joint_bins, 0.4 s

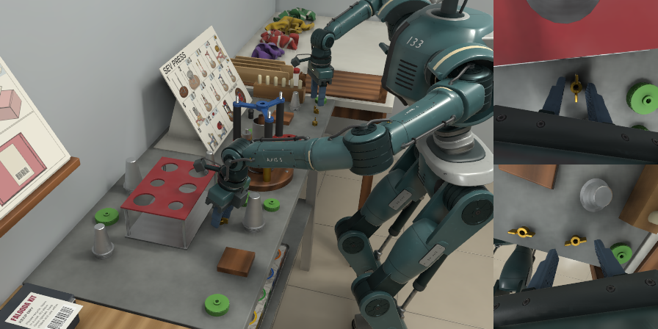R joints 75 102 -100 133 75 -70 23, 249 -397 54, 0 0 -100, 19 -98 0, 56. L joints 80 36 -101 71 89 -57 -3, 592 211 16, 20 -16 -97, -62 -78 0, 32. Torso joints 385. Base. Camera 598 1271 828, -5 -85 -53, -100 6 1

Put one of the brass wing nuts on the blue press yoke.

128 128 128 128 128 128 128 131 128 128 128 128 128 128 128 28 128 128 128 128
